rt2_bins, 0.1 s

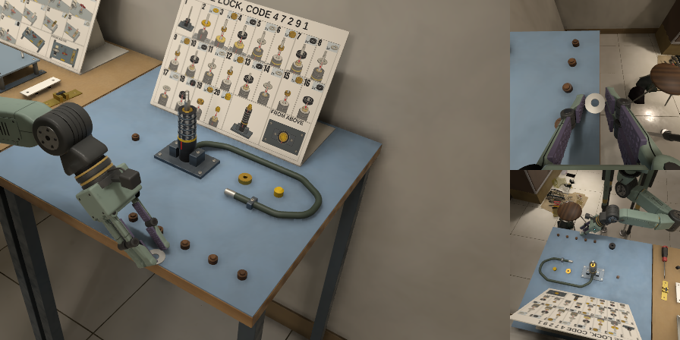R 541 -215 19, 4 -67 -74, -100 -3 -3, 33. Base. Camera 80 -643 679, 70 37 -61, 52 -85 8

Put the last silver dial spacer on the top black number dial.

0 130 128 132 128 128 128 190 128 128 128
